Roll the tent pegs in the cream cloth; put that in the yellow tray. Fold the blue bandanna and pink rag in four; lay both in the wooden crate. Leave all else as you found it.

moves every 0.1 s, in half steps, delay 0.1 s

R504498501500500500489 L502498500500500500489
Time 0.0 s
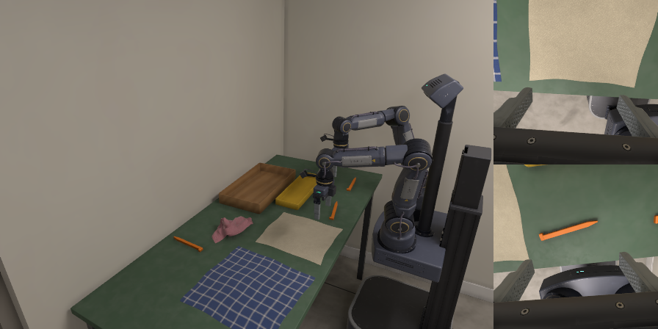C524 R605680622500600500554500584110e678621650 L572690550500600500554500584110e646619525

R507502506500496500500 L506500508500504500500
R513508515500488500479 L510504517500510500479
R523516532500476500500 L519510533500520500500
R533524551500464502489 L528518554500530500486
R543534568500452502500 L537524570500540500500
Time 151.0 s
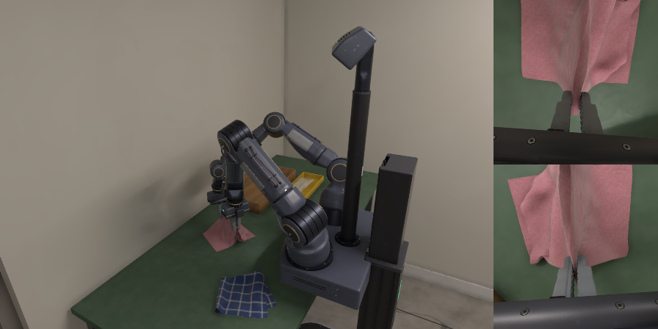C524 R467711583503600495413500450004e529611599 L482711557497600506587500550011e490592505

R539432542497532497500 L508432535502532500500
R547440546498540500500 L507440541500540500500
R554448550500546500500 L505448548500546500500
R558454551500550500500 L504454552500550500500
R558456551500550500500 L503458554500550500500
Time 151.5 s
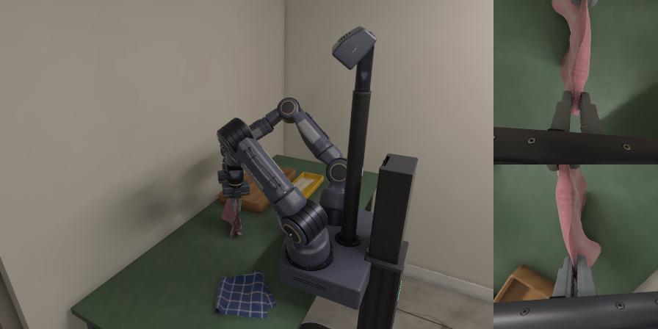C524 R478694596501600492401500484004e544597604 L484694568499600508599500516011e490588500

R560456551500552500500 L503458554500552500500
R558458551500552498500 L504458552500552500500
R556458548500550498500 L504458552502550500500
R553460544500546500500 L505462548502546500500
R545466537498538500500 L505468540502540500500
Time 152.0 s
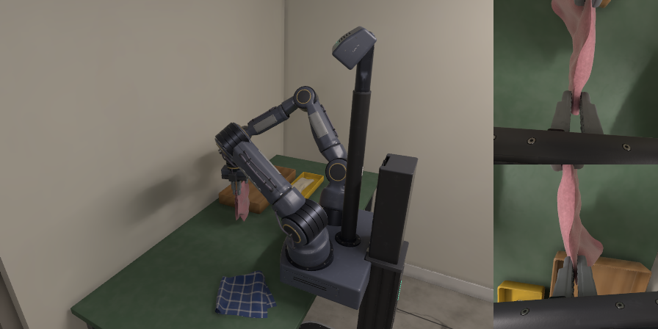C524 R494683610497600493405500533004e561586604 L484683583503600507595500468010e487594505

R531476526498526500500 L502478527502528500500
R519486515500518500500 L500486516502516500500
R509492504
R504496501 L500496498500502500500
hold
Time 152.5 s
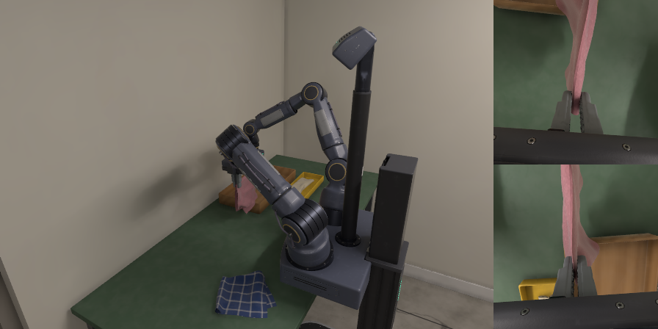C524 R500678616495600493413500550004e569582603 L485678589504600508587500451010e487597509

hold
hold
hold
hold
hold
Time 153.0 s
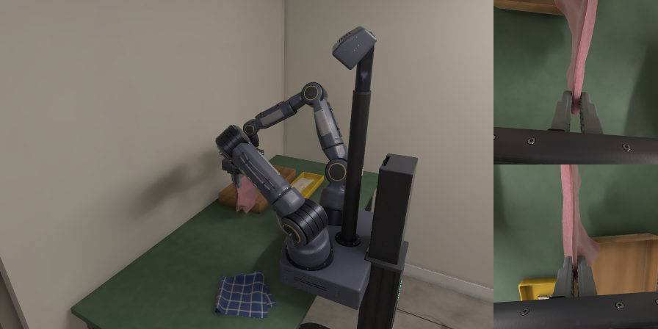C524 R500679616496600493413500549004e569582603 L485678589504600507587500450010e487597509

hold
hold
hold
hold
hold
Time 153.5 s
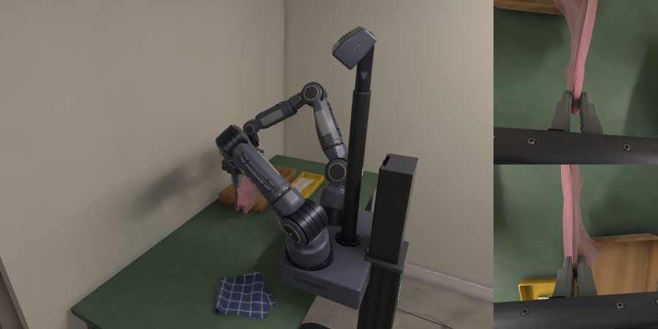C524 R500679616496600493413500549004e569582603 L485678589504600507587500450010e487597509

hold
L500500498500500500510
L500500498502500500518
L501500496502500499500
L501502496502500499526
L502504499504500499500
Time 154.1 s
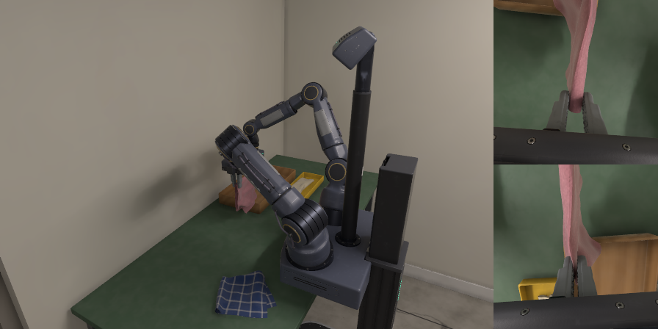C524 R500679616496600493413500549004e569582603 L484679589505600509587500450024e487597509

L504506499507500498500
L504514501512500493500
L503522503519500488500
L505532505524500485500
L506536508528500484500
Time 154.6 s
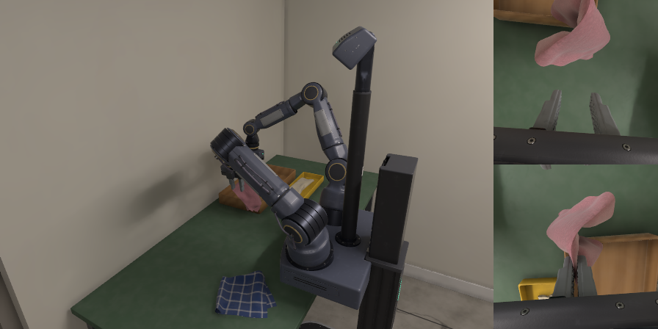C524 R500679616496600493413500549004e569582603 L485683590512597520587500450036e483598505

L508538510529500482500
L510534511528500484500
L508524508521500489500
L505512505514500493500
L503504503
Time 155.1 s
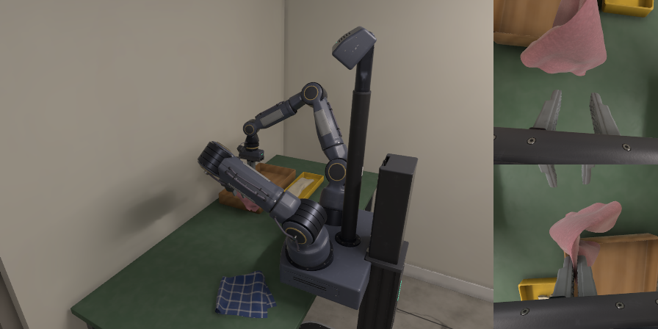C524 R500679616496600493413500549004e569582603 L487692593524588542587500450036e473606498

L502500499502500499500
hold
hold
hold
hold
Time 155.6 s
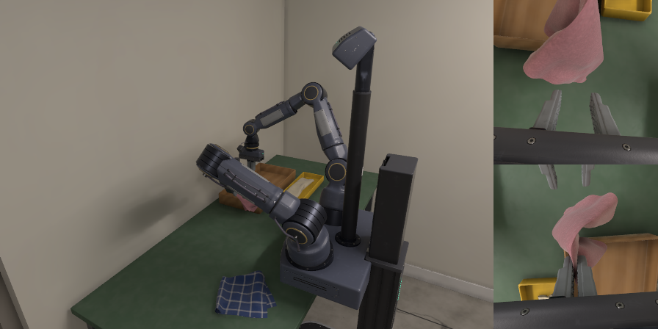C524 R500679616496600493413500549004e569582603 L487693593525586544587500450036e472607497

hold
hold
hold
hold
hold
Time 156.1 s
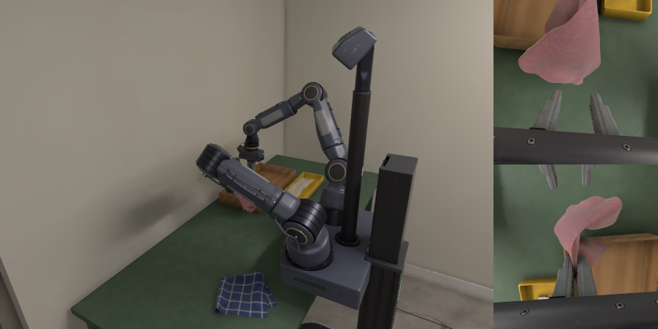C524 R500679616496600493413500549004e569582603 L487693593525587544587500450036e472607497

hold
hold
hold
hold
hold
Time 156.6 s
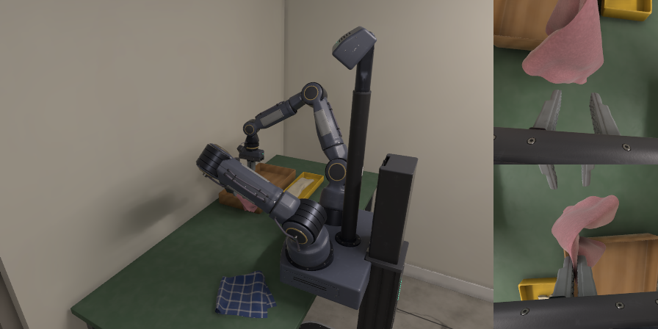C524 R500679616496600493413500549004e569582603 L487693593525587544587500450036e472607497

hold
hold
hold
hold
hold
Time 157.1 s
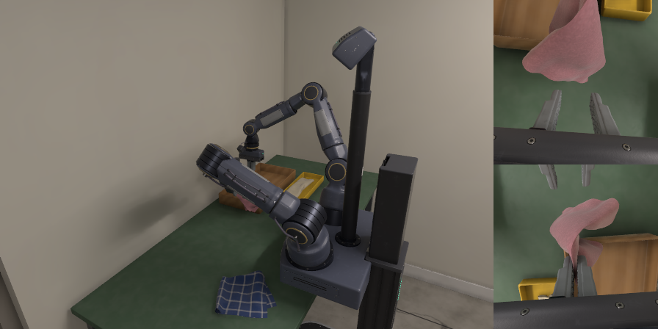C524 R500679616496600493413500549004e569582603 L487693593525587544587500450036e472607497

hold
hold
hold
hold
hold
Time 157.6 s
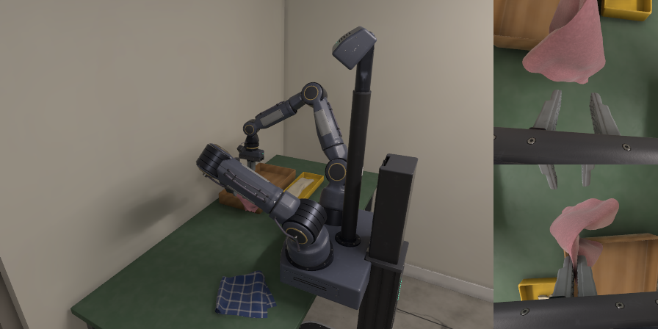C524 R500679616496600493413500549004e569582603 L487693593525587544587500450036e472607497

hold
hold
hold
hold
hold
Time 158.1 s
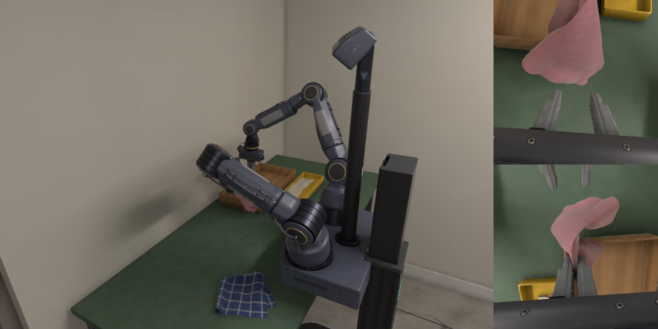C524 R500679616496600493413500549004e569582603 L487693593525587544587500450036e472607497

hold
L500498498500500500503
R501496496502502499500 L498494493
R501494496507502498500 L496486489502500499507
R499490494512500495500 L492474482504500499500
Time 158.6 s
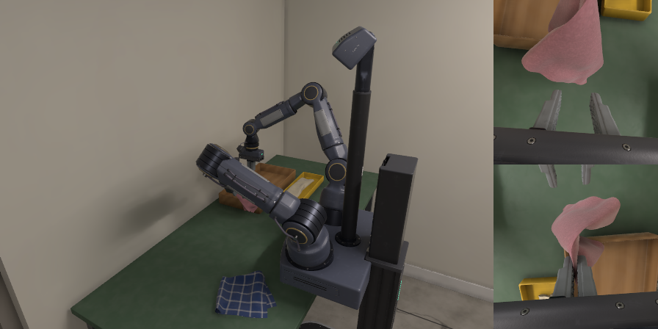C524 R500678616496600494413500550004e569582603 L487692593525586544587500450038e472607496

R498488493517500490500 L488464474505500497500
R496486491522500487500 L485456468507500496500
R496484491524500485500 L481454467507500496500
R496484489527500484500 L483460469509500496500
R498484489529500482500 L490470475512500495500
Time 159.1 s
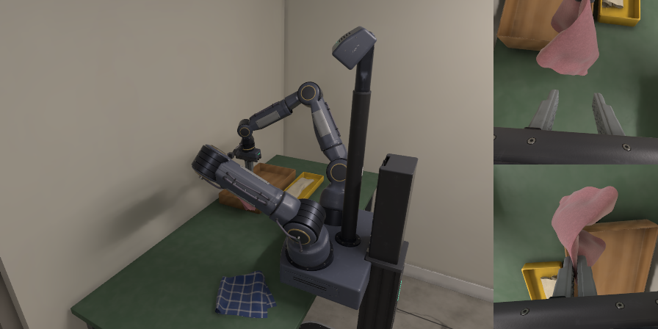C524 R499675614507599513413500550004e564580597 L482681585528583549587500451043e471604485

R498482491533500481500 L494484482514502491500
R496482491538500480500 L496494489515502489500
R496484491536500480500 L496502493514500491500
R498486493531500483500 L499504496512500493500
R501490496522500487500 L501502496509500496500
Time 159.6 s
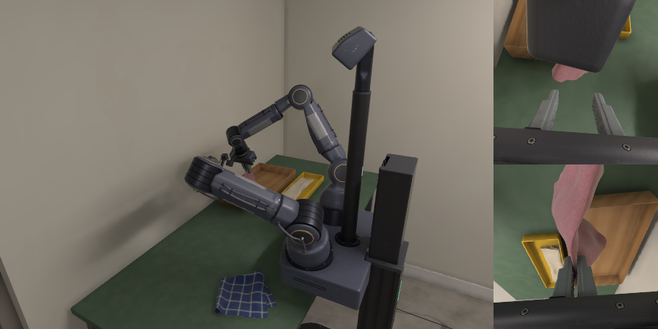C524 R498671612524587543413500550004e553580588 L480679582534574559587500450043e467608474

R501492496512500493500 L502500499507500498500
R502496499507500496500
hold
hold
R502498499
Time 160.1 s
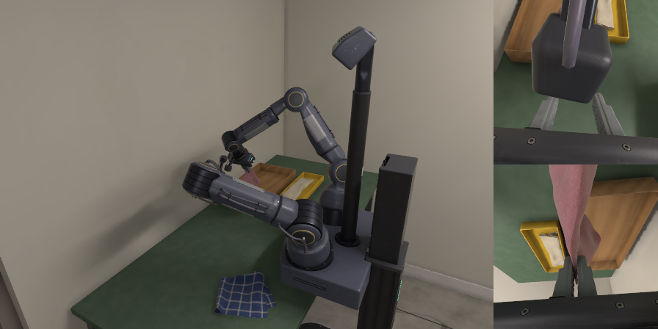C524 R497670612529581550413500549004e548581584 L480679582535570561587500450043e465611472

L500500498
hold
hold
hold
hold
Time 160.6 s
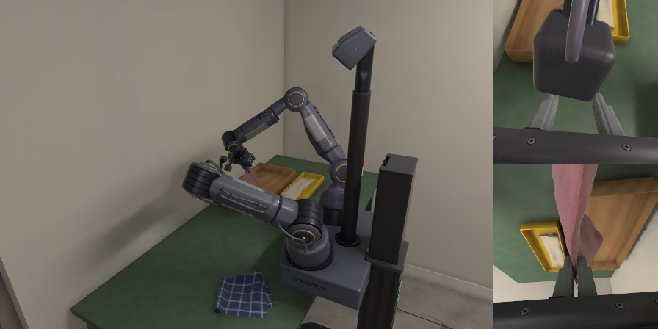C524 R497670611529582550413500549004e548581584 L480679581535571561587500450043e465611472

hold
hold
L502498500500500500508
L503500505
L504504509500500500515
L504508517
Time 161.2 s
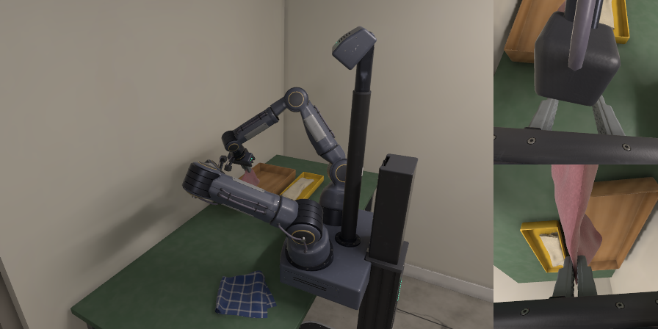C524 R497670611529582550413500549004e548581584 L480680582536570561587500450043e465612472

L506510526500500500519
L507512530
L507512530
L510516529
L512518526
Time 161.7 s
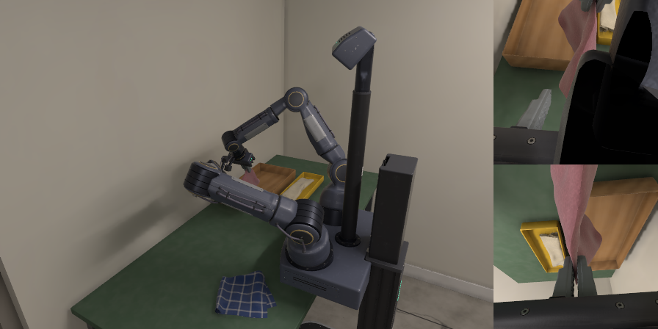C524 R497670612529582550413500549004e548581584 L482683590536571561586500450062e464614479

L515522522
L517526523
L515526522
L516522520
L513516515
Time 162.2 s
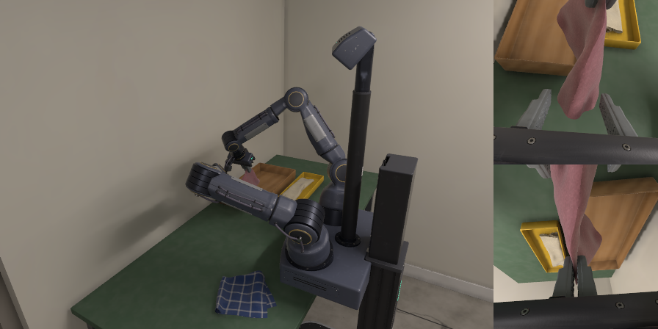C524 R497670612529582550413500549004e548581584 L486691597536570561587500450062e464619489

L506510508
L505504503
L504500501500498500482
hold
L504500499500500500466
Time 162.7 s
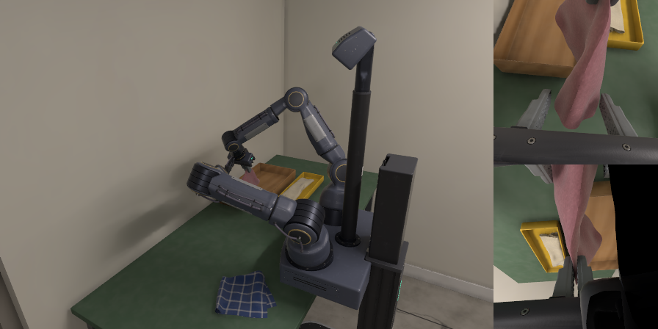C524 R497670612529582550413500549004e548581584 L487692598535571561587500451062e464620490

L505500497
L503498497500500500460
L503498497500500500469
L504500499500500500490
L504498499500500500492e497508497
